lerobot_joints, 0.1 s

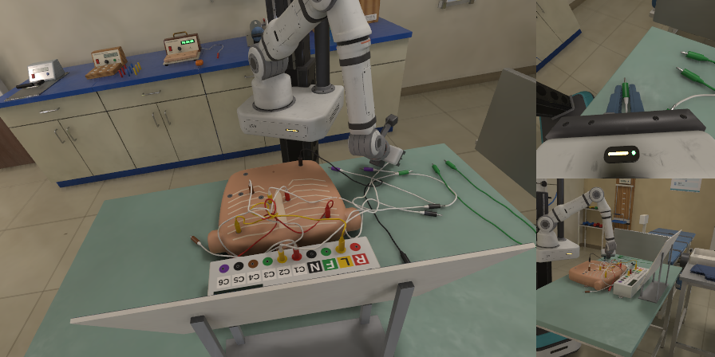R joints -56 51 116 69 54 16, 154 445 795, -71 29 -64, 38 92 0, 13. Torso joints 499. Base. Camera 992 486 1374, -67 -41 -62, -42 90 -14
{"j1.pos": -56.5, "j2.pos": 51.2, "j3.pos": 115.7, "j4.pos": 68.9, "j5.pos": 53.8, "j6.pos": 16.0, "grip.pos": 12, "t1.pos": 499.3, "forward.pos": 0.0, "left.pos": 0.0, "turn_left.pos": 0.0}

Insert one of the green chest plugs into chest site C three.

{"j1.pos": -56.6, "j2.pos": 51.3, "j3.pos": 115.7, "j4.pos": 69.0, "j5.pos": 53.6, "j6.pos": 16.0, "grip.pos": 0, "t1.pos": 499.2, "forward.pos": 0.0, "left.pos": 0.0, "turn_left.pos": 0.0}
